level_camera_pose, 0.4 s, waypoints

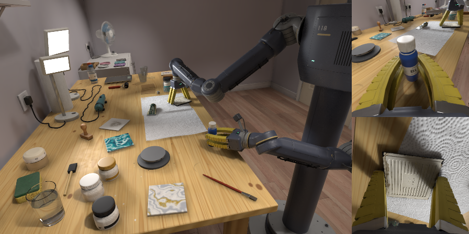R -10 541 1317, 0 100 0, -83 0 -55, 110. L 125 499 794, -77 21 61, 62 0 78, 34. Camera 543, -3 45 89, 100 6 0
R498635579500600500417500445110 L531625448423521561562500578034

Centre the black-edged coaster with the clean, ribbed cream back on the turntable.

R498637579500600500417500445100 L531625448423521560562500579000
